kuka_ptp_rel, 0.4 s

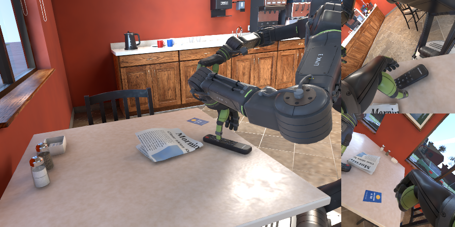R joints 77 43 -88 117 -138 38 -137, 473 -1 158, 23 28 -93, 60 71 37, 0, tips 21 44 80, 18 48 125, 6 44 75, -10 40 66, -22 39 60. L joints 14 62 -23 117 100 -82 -72, 304 243 53, -1 -4 -100, 27 96 -4, 78, tips 15 0 124, 21 -93 125, 4 -93 125, -13 -93 122, -27 -95 107. Torso joints 364. Camera 108 993 393, 45 -83 -33, -89 -45 -6

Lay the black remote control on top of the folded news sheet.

L: PTP_REL {A1 -0.39, A2 -0.26, A3 -0.32, A4 -0.41, A5 -0.50, A6 0.38, A7 -0.54}
L: GRIP(78.2)
